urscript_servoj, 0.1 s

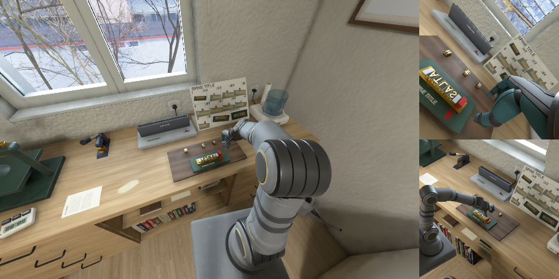R joints -2 5 -14 123 39 22 -54, 477 -37 141, 0 0 -100, 99 16 0, 25, tips 12 13 105, 12 66 106, 5 37 62. Torso joints 570. Camera 18 142 683, 68 -14 -72, -20 -98 0
servoj([-0.0336, 0.0796, -0.2515, 2.1430, 0.6860, 0.3892, -0.9464])
rq_move(175)
set_thumb([0.012, 0.013, 0.105])
set_index([0.012, 0.066, 0.106])
set_middle([0.005, 0.037, 0.062])
set_torso([0.570])

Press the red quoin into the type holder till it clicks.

servoj([-0.0341, 0.0773, -0.2534, 2.1409, 0.6773, 0.3933, -0.9385])
set_thumb([0.013, 0.013, 0.105])
